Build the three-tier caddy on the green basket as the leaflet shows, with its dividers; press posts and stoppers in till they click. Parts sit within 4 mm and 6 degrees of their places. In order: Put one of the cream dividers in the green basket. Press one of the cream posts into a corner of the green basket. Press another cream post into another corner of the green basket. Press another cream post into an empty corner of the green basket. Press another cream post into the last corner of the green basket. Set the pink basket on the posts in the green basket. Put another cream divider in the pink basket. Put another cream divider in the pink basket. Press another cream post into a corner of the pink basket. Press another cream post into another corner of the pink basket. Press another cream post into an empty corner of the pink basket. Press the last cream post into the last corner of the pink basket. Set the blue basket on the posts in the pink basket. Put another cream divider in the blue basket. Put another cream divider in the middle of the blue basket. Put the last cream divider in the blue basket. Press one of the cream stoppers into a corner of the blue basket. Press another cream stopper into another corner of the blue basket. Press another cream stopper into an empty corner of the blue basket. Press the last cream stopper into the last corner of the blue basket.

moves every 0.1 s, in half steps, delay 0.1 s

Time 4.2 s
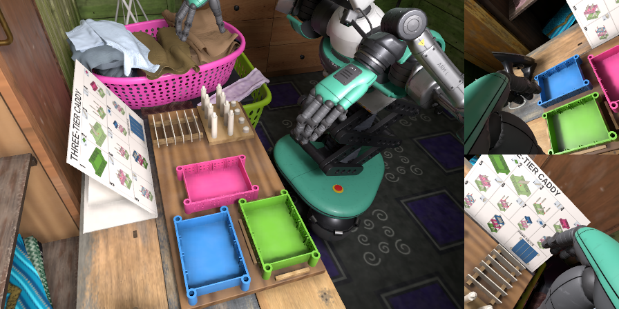C546 R484598463500600500411500455096t515488623i521606624m504606625r487607622l472604602e506587552 L549603375499600500589501546096t515512623i521394624m504394625r488393622l472396602e638605371

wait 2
Ri501500500r500489501l500498501
Ri502500500m501500500r500458494l502476507
Ri502500500m502500500r502437467l506446496
Rm502500500r503450448l507439468
Rl505462455
Rl501489465
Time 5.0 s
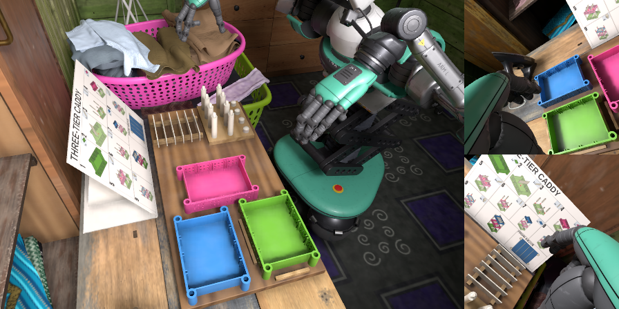C546 R484598463500600500411500455096t515488623i523605624m506606625r489543590l477549597e506587552 L549603375499600500589501546096t515512623i521394624m504394625r488393622l472396602e638605371

Rl500500486
Rr500501495l501500495
Rl501501497 B501504500
Rl500501497 B504513500
Rr500500499l500501499 B508526500
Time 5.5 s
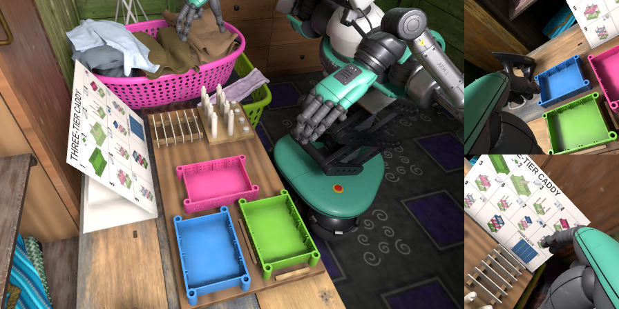C546 R484598463500600500411500455096t515488623i523606624m506606625r490541567l479539561e507587550 L549603374499600500589501546096t515512623i521394624m504394625r488393622l472396602e639605369

B512538500
R503500491 B515549499
L501502496 B517556499
B518561499
B519562500
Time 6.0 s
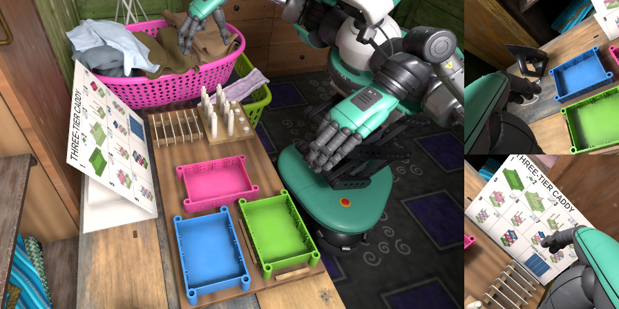C546 R488598442500600500411500455096t515488623i523606624m506606625r490541566l479539560e510587530 L552603353499600500589501546096t515512623i521394624m504394625r488393622l472396602e642605349

B519561499
B517556500
B514549500
B511538500
B508525499
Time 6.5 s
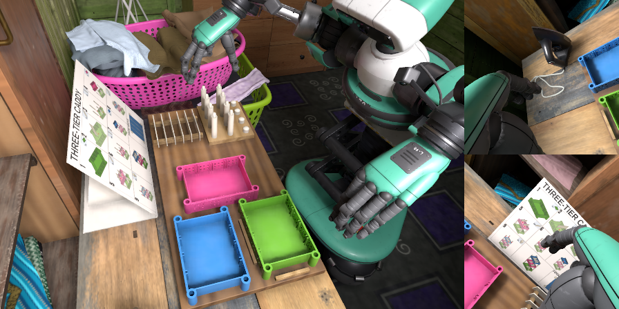C546 R493598411500600500411500455096t515488623i523606624m506606625r490541566l479539560e516587500 L558604322499600500589500545096t515512623i521394624m504394625r488393622l472396602e647605319

B504512500
hold
hold
hold
hold
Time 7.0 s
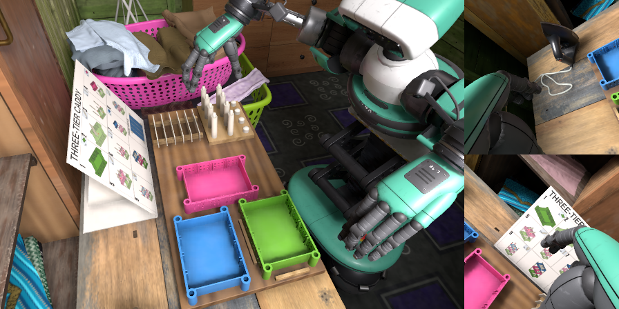C546 R494598405500600500411500455096t515488623i523606624m506606625r490541566l479539560e517586493 L559603316499600500589501545096t515512623i521394624m504394625r488393622l472396602e648604312

hold
hold
hold
R501492501e497508492 L501492501
R504474501499500501500e494518480 L504474501499500501500e490496502
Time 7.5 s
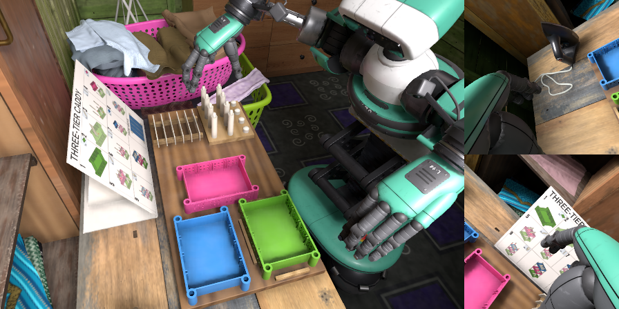C546 R494598405500600500411500455096t515488623i523606624m506606625r490541566l479539560e517587493 L559603316499600500589501545096t515512623i521394624m504394625r488393622l472396602e648604312

R506454503e498514470 L506454503e485486505
R506446503e505504466 L506448503e483476506
R503454500e509504464 L501454501e482476507
R497474497e511512466 L496472499e483486509
R493494496501500499500e509526464 L491492497501500499500e482502507
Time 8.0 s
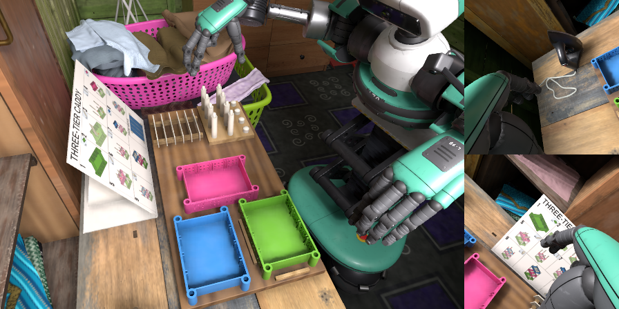C546 R495587406500600499411499455096t515488623i523606624m506606625r490541566l479539560e517589486 L560593317498600499589502545096t515512623i521394624m504394625r488393622l472396602e645600313

R494506497e505528474 L494504497e486512503
Re500520486
hold
hold
R500488506t500501500i500497501m500499500 L504496501499506501500
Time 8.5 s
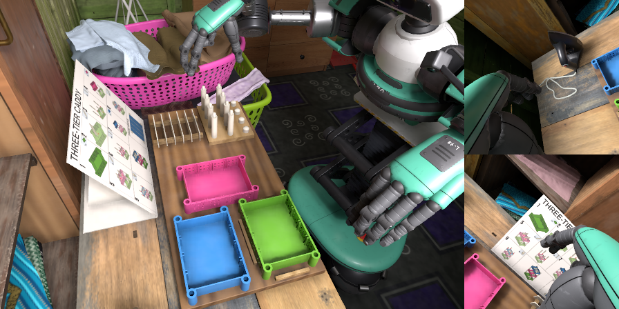C546 R494587405500600500411500455096t515488623i523606624m506606625r490541566l479539560e518593481 L559592316499600500589501545096t515512623i521394624m504394625r488393622l472396602e642601314

R495484509t500506501i500490501m500493500e500480511 L506500497500512503500
R481492517500502500500t500512501i500486501m500488500e499478527 L508506491500520506500
R471508527500504500500t500514501i501488500m500488500e499482541 L511508488500528508500
R461526535500504500500t500511500i501489500m500488500e501496551 L513508490500532511500
R455534540500504500500t500510500i500489500m500488500e502510552 L513506490499534513500
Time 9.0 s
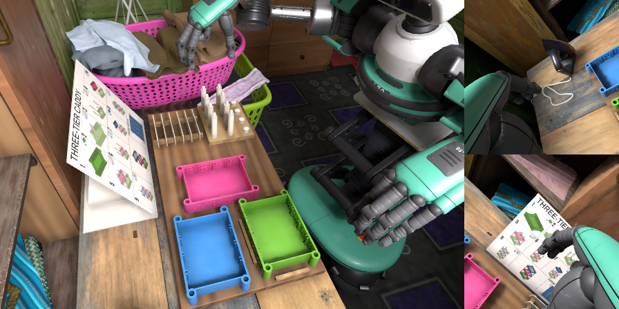C546 R491587408500600500410500456079t515499624i523591626m506595625r490541566l479539560e518590486 L560593315496600500594504533096t515512623i521394624m504394625r488393622l472396602e648602315

R451546545500506500500t500512500i500489500m500488500e504524551 L514508488499534513500
R450556546500506500500t500513500i500489500m500488500 L512508487500534511500
R450560543500506500500t500511500i500488500m500488500 L512506487500534511500
R450562543t500510500i500487500m500488500 L512506487500534511500
R453564543499504501500t500509500i500487500m500488500 L512508487500534511500
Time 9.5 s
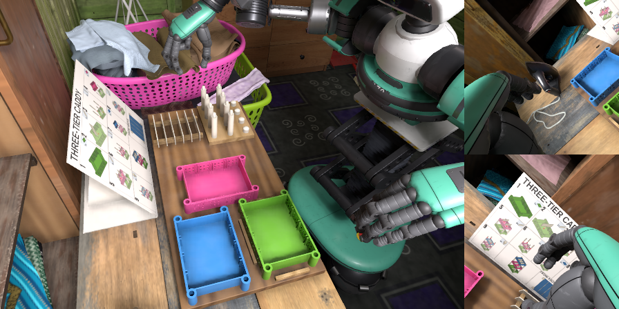C546 R477601420501600500408501461040t515518624i524572626m506574625r490541566l479539560e520597501 L563595311484599502599516500096t515512623i521394624m504394625r488393622l472396602e662602317

R453564543499506501500t500510500i500494500m500488500 L512508487500534511500
R454564542500506500500t500510500i500495500m500495500 L512508487499532510500
R454564539500506500500t500501500 L511506488499528510500
R455566540t501510497i499492498m500494498r500500499l500500499 L507504493499520507500
R455568540501504501500t500502500i500499500m500497500r500499500 L504502496500514503500
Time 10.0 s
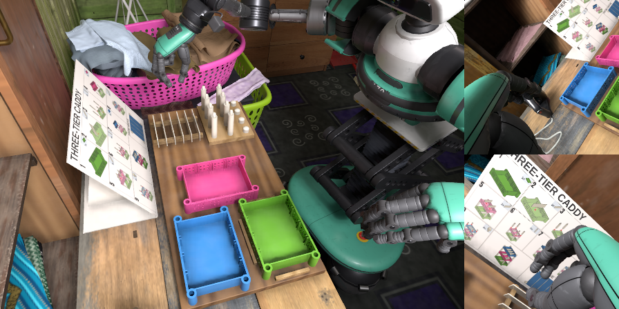C546 R465618431500600500406500465018t515529624i524561626m506563625r490541566l479539560e523604510 L566597308476597507593525473096t515512623i521394624m504394625r488393622l472396602e659610318

R455568540501506501500t500506499i499497499m500497499
R458570538t501516495i499493497m500493497r500500498l500500498 L500500500500502500500
R458570538499504501500t500499500i500501500m500501500r500501500l500500501
R460572536499504501500t499495501i501505501l500500501
R462574533499504501500t499491503i501506502r500500501 L501498501
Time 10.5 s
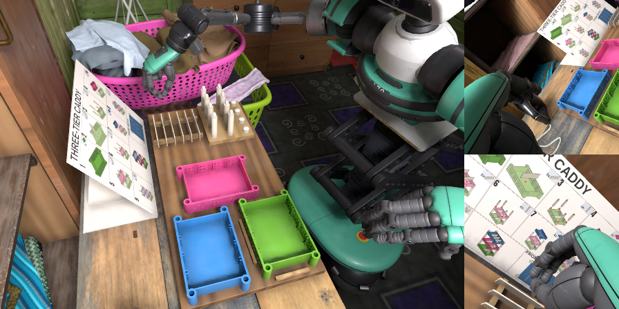C546 R454636441500600500405500468002t516539622i523556624m506557624r490540565l479539559e527610515 L566598308475597508592526469096t515512623i521394624m504394625r488393622l472396602e658610318

R467576529500504500500
R471574527500504500500
R476568522
R482560516499502501500
R487552510
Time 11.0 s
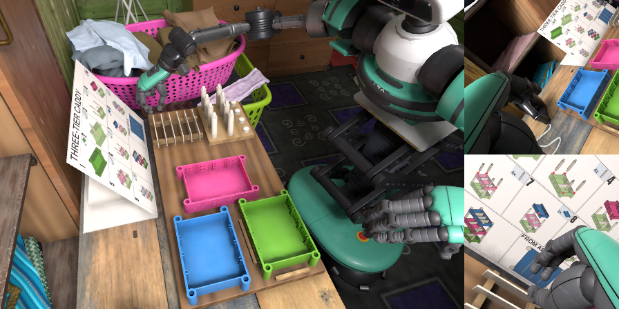C546 R446653448500600500404501471012t515533624i524560625m506560625r490540566l479539560e528614516 L566598308475597508592526469096t515512623i521394624m504394625r488393622l472396602e658610318

R493540507
R497524503501502501500
R500512500
hold
hold
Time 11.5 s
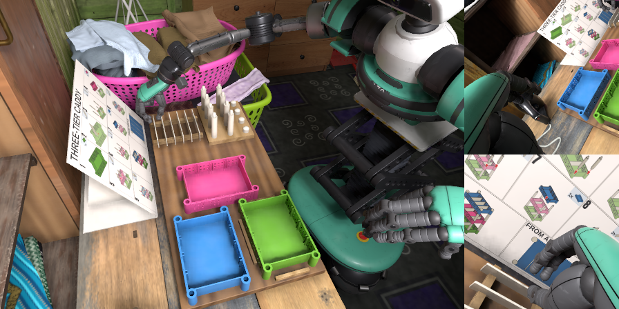C546 R444663449500600500404500472012t515533624i524560625m506560625r490540566l479539560e529617515 L566598308475597508592526469096t515512623i521394624m504394625r488393622l472396602e658610318

hold
hold
hold
R500496500
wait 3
R500518503
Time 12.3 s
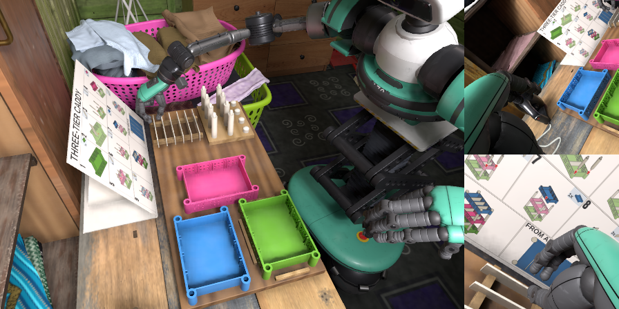C546 R444662449500600500404500472012t515533624i524560625m506560625r490540566l479539560e529617515 L566598308475597508592526469096t515512623i521394624m504394625r488393622l472396602e658610318

R499536504499498499500
R499548504
R499546501e503508500
R500538500e501506499
R499524501
